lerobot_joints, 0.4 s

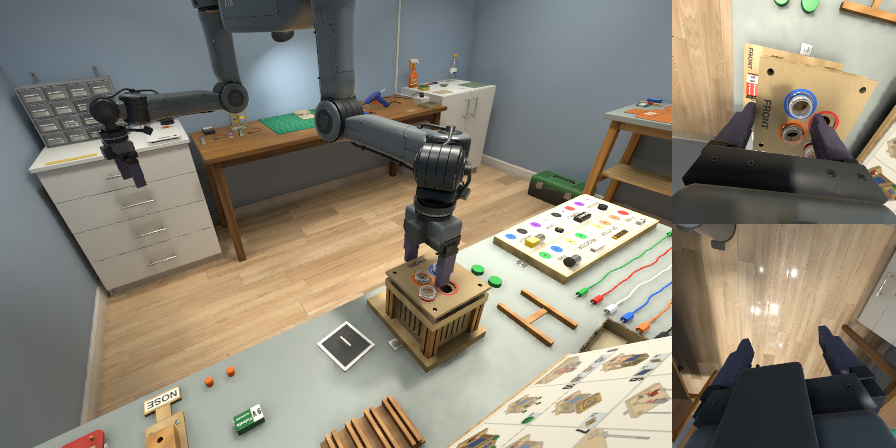R joints -5 -2 12 105 -5 -99 -8, 393 -314 173, 0 0 -100, 0 -100 0, 94. L joints 7 0 83 92 -67 -97 -36, 199 578 145, 0 0 -100, 35 94 0, 76. Torso joints 654. Base. Camera 664 773 565, -62 -57 -54, -65 76 -5
{"right_j1.pos": -5.4, "right_j2.pos": -2.0, "right_j3.pos": 12.4, "right_j4.pos": 104.7, "right_j5.pos": -4.8, "right_j6.pos": -99.1, "right_j7.pos": -7.8, "right_grip.pos": 100, "left_j1.pos": 7.1, "left_j2.pos": -0.3, "left_j3.pos": 82.8, "left_j4.pos": 92.2, "left_j5.pos": -67.3, "left_j6.pos": -97.5, "left_j7.pos": -35.9, "left_grip.pos": 81, "t1.pos": 653.7, "forward.pos": 0.0, "left.pos": 0.0, "turn_left.pos": 0.0}

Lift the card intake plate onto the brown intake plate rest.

{"right_j1.pos": -5.5, "right_j2.pos": -2.0, "right_j3.pos": 12.4, "right_j4.pos": 104.8, "right_j5.pos": -4.8, "right_j6.pos": -99.1, "right_j7.pos": -7.8, "right_grip.pos": 100, "left_j1.pos": 10.2, "left_j2.pos": -1.2, "left_j3.pos": 85.8, "left_j4.pos": 94.5, "left_j5.pos": -67.7, "left_j6.pos": -101.0, "left_j7.pos": -38.7, "left_grip.pos": 75, "t1.pos": 653.7, "forward.pos": 0.0, "left.pos": 0.1, "turn_left.pos": 0.0}
